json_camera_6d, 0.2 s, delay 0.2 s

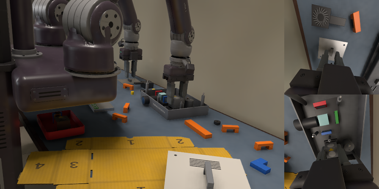R 118 18 977, -6 95 31, 91 -8 41, 36. L -57 -94 1314, -5 95 31, -91 8 -41, 23. Base. Camera 360, 6 -95 -31
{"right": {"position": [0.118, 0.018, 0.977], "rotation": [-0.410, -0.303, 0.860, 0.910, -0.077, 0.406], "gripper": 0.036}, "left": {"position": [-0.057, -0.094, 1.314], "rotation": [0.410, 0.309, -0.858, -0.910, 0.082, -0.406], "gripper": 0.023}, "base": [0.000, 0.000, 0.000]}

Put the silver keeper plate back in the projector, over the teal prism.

{"right": {"position": [0.117, 0.031, 0.981], "rotation": [-0.409, -0.300, 0.862, 0.911, -0.078, 0.406], "gripper": 0.001}, "left": {"position": [-0.058, -0.077, 1.319], "rotation": [0.411, 0.307, -0.859, -0.910, 0.080, -0.407], "gripper": 0.023}, "base": [0.000, 0.000, 0.000]}
